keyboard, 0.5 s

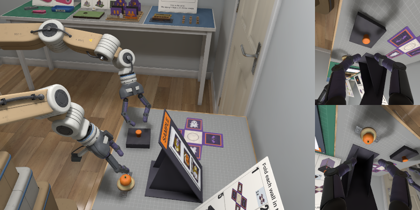R -99 610 533, 49 85 18, -34 0 94, 53, tips 0 -35 146, 0 35 146. L -62 626 747, 24 87 -44, 88 0 47, 32, tips 0 25 146, 0 -24 146. Base. Camera 727, 1 59 80, 100 -1 0

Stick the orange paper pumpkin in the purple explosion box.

R> d1 f73 L> a2 f47 w2 x1 thumb 0 3 0 index 0 -3 1
